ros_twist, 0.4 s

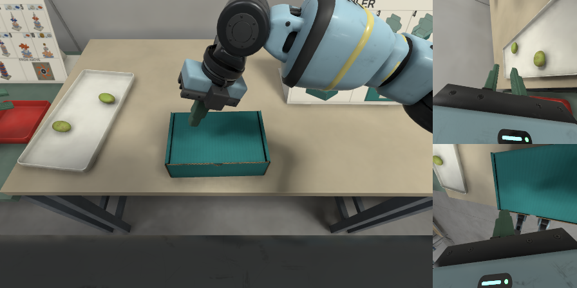R 463 47 960, -9 41 -91, 20 -88 -42, 0. L 548 523 933, 64 -67 -38, -26 27 -93, 26. Base. Camera 182 0 1299, 54 0 -84, 0 -100 0

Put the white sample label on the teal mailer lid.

right_twist: {linear: {x: 0.000, y: 0.000, z: 0.000}, angular: {x: 0.00, y: 0.00, z: 0.00}}
right_gripper: {position: 0.000}
left_twist: {linear: {x: 0.000, y: 0.000, z: 0.000}, angular: {x: 0.00, y: 0.00, z: 0.00}}
left_gripper: {position: 0.026}
cmd_vel: {linear: {x: 0.052, y: -0.012}, angular: {z: -0.225}}
